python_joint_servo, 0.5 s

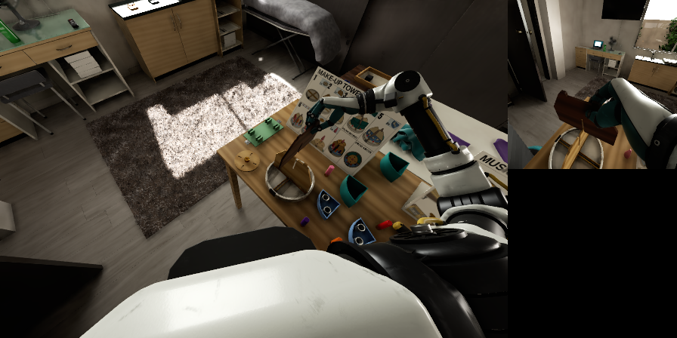R joints 13 59 105 115 -73 -18, 420 -273 298, -20 59 -78, 73 62 29, 0, tips 14 39 124, 20 55 126, 5 53 124, -13 50 122, -27 50 109. Torso joints 433. Base. Head -11 59. Camera 59 -19 721, 51 -10 -86, -19 -98 0
arm.servo_j([0.231, 1.034, 1.829, 2.010, -1.278, -0.307])
arm.gripper.move(0.000)
arm.move_thumb(0.014, 0.039, 0.124)
arm.move_index(0.020, 0.055, 0.126)
arm.move_middle(0.005, 0.053, 0.124)
arm.move_ring(-0.013, 0.050, 0.122)
arm.move_little(-0.027, 0.050, 0.109)
torso.move(0.433)
base.move(0.000, 0.000, 0.000)
head.move(-0.195, 1.023)

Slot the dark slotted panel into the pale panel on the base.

arm.servo_j([0.243, 1.018, 1.824, 2.017, -1.322, -0.322])
arm.move_thumb(0.020, 0.070, 0.109)
arm.move_index(0.020, 0.035, 0.116)
arm.move_middle(0.004, 0.046, 0.120)
arm.move_ring(-0.012, 0.046, 0.120)
